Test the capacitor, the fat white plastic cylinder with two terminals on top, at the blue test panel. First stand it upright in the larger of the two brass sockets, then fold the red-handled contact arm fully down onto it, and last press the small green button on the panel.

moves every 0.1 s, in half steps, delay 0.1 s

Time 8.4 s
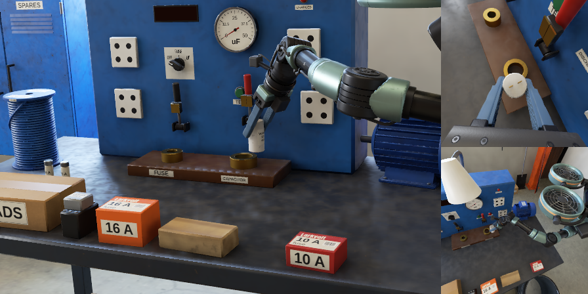C517 R512616655464582544577500564036e560574556

R471504545500502500500
R468508546
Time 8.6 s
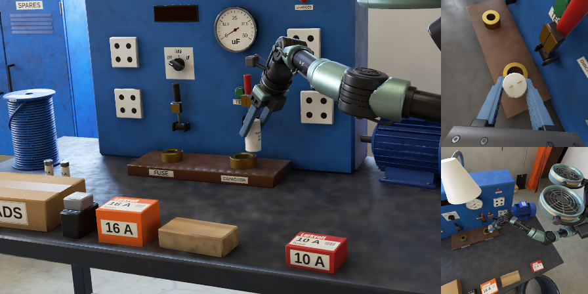C517 R510616659464582544577500563036e563575564

R476518531
R487528517
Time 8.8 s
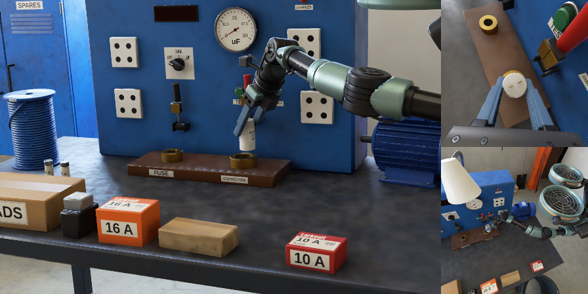C517 R507618664465582544578500563036e566577571

R493532506
R499530504
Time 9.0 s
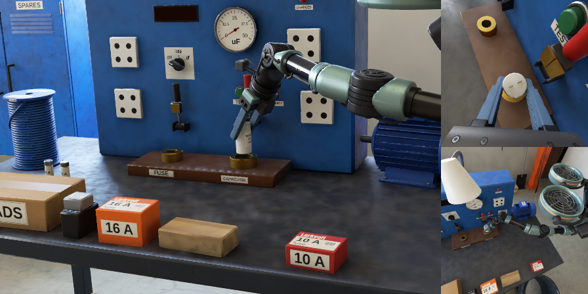C517 R506621664464582544578500563036e566578572

R500528500
R500524500
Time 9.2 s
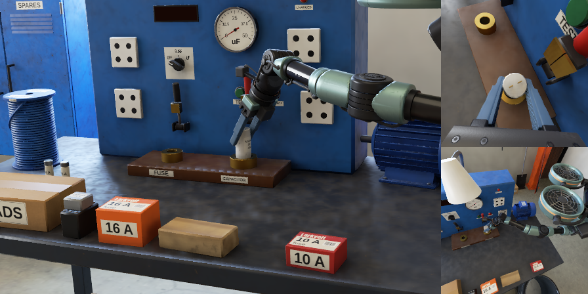C517 R506624665464582544578500563036e566580571

R500518500
R500514500
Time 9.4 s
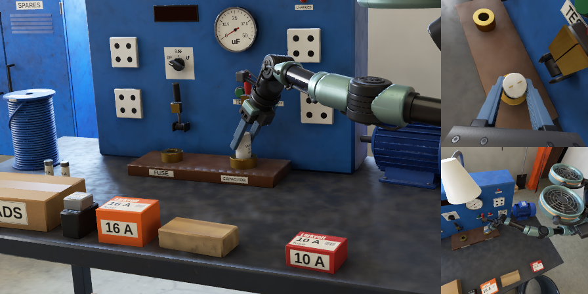C517 R506627665464582544578500563036e566581571

R501508498
R501504498
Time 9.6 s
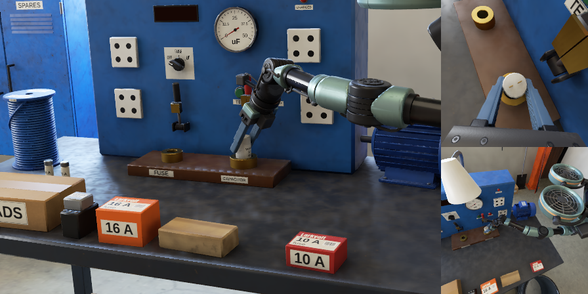C517 R506628665464582545578500563036e565582571

hold
hold
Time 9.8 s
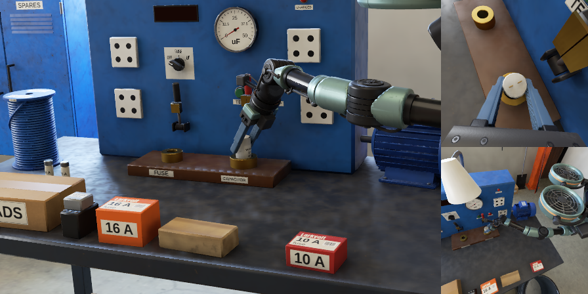C517 R506628665464582545578500563036e565582570

R500500500500500500500
hold
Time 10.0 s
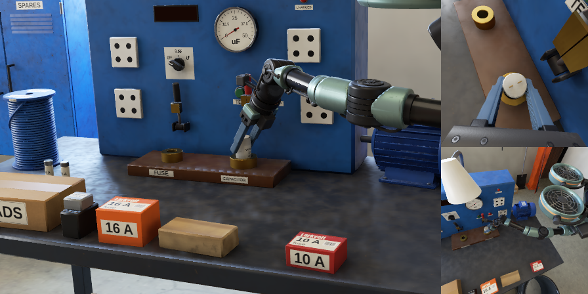C517 R506628665464582545578500563036e565582570

hold
hold
R500500500500500500520
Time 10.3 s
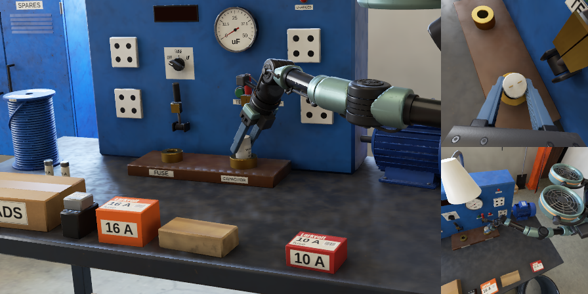C517 R506628665464582545578500563036e565582570

hold
hold
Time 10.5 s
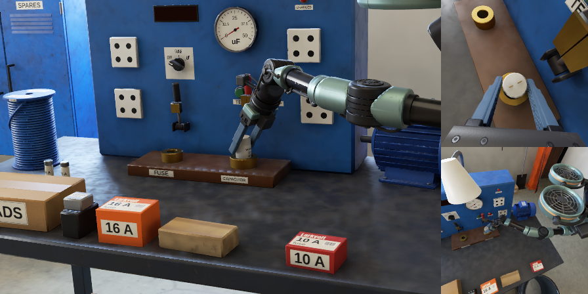C517 R506628665464582545578500563056e565582570

hold
R498494499
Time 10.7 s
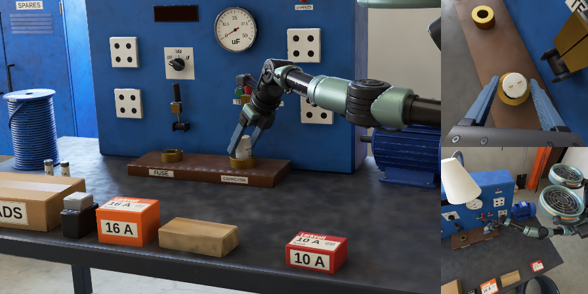C517 R506628665464582545578500563056e565582570

R498476495
R500454494502502501496
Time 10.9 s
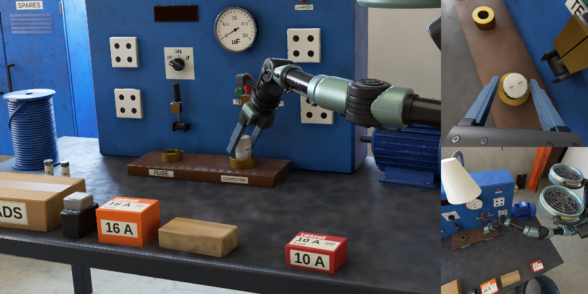C517 R505626664464582545578500563056e565580570

R503432492508508503500
R506422496513512505494
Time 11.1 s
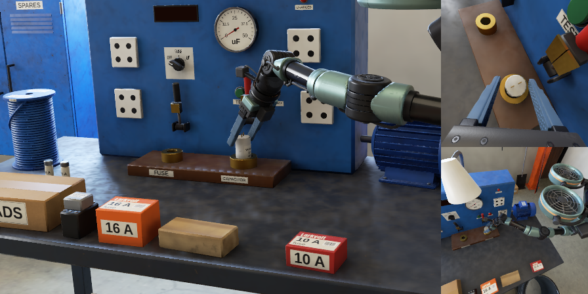C517 R506616663464579549580499560047e564577567

R513428500519518507500
R518434504524522509493
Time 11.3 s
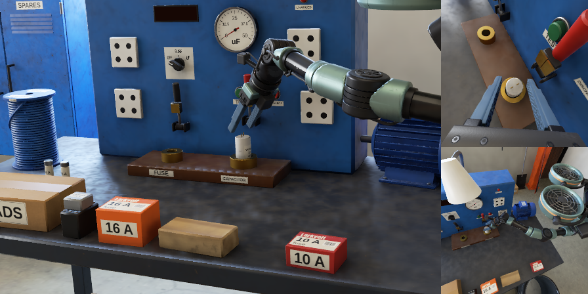C517 R507610663465576556583497555046e561575561

R520438503526524510500
R520438503524524509493
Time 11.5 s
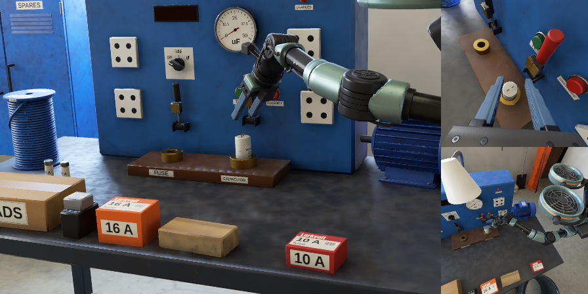C517 R510601664469566568589495545033e558575554

R520438503525524507500
R518442509525522507496
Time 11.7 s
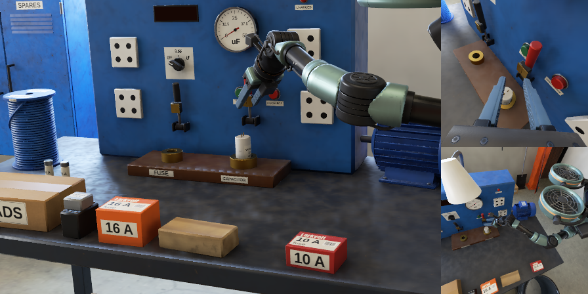C517 R512596664473561575592494538032e557576549

R512450519521518508500
R506464530515514506500
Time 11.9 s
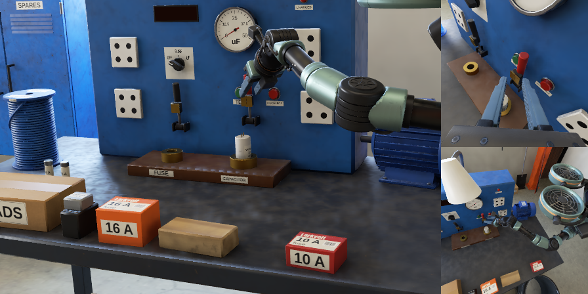C517 R513589667477552582595495530028e556577548

R499482538508508503500
R494496538
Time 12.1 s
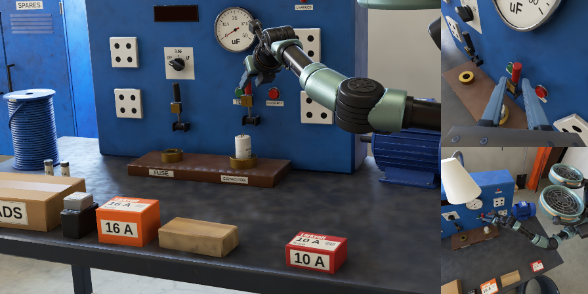C517 R513588670479551584596495528028e557578552

R492500533502500501500
R494502523
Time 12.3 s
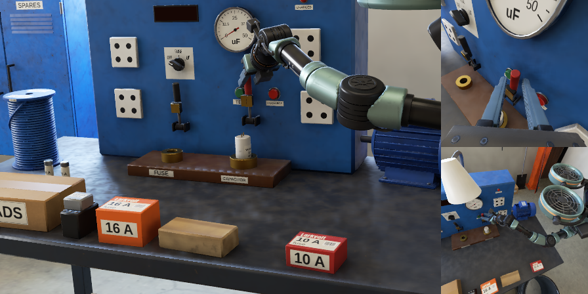C517 R512588674479550584596495527028e559578556

R496502511
R499500504500500500500
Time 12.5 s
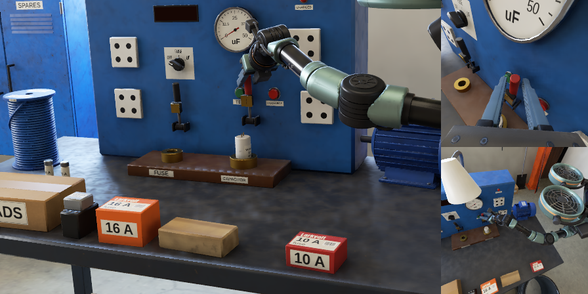C517 R512588675479550584596494527028e560578558

R500500500
hold
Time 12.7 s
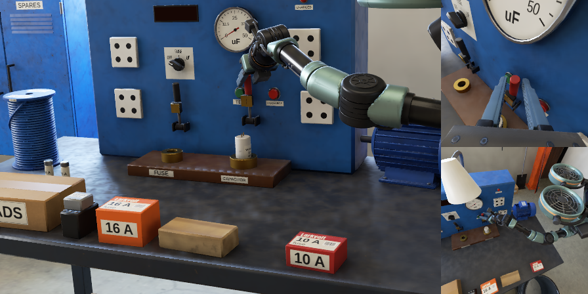C517 R512588676479550584596494527028e560578559

R500500500500500500472
hold
R499498497499498497500
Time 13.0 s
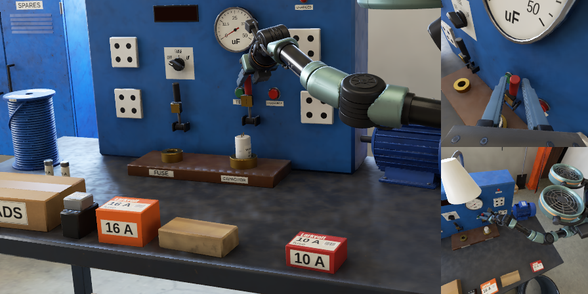C517 R512588676479550584596494527018e560578559

R495500490499494491500
R491502479501488481500
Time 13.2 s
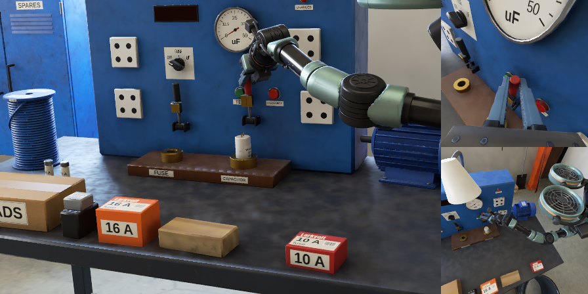C517 R511588675479551584595492529018e560577558

R486506469501478468500
R483510464503470458500
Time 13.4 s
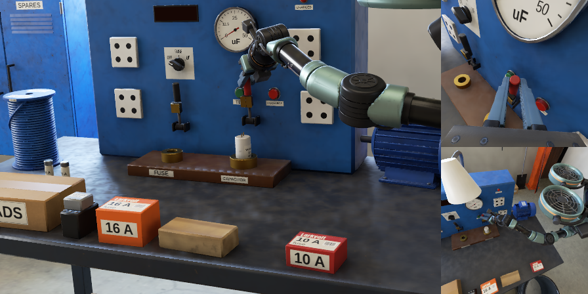C517 R510588673478552583593485534017e559577556

R483514464505462446500
R483518464508456439500
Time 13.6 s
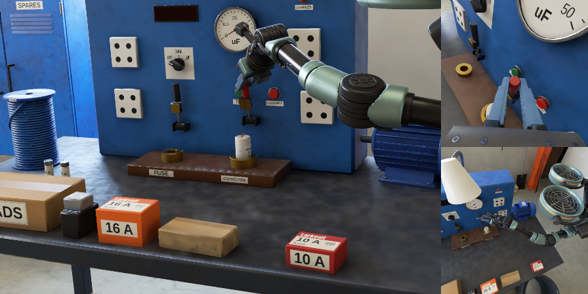C517 R509590669478554581584469544017e558577553

R486520469511452436500
R487520472511448436500
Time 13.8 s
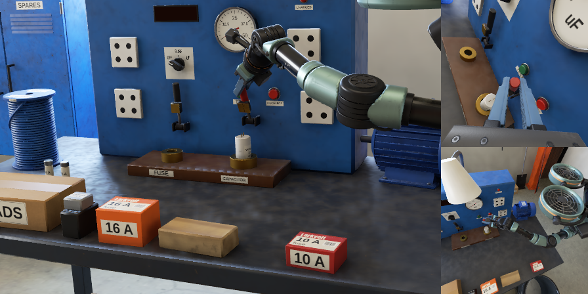C517 R506593664476558578560445558018e557577551

R490522475512446434500
R492524476514444433500
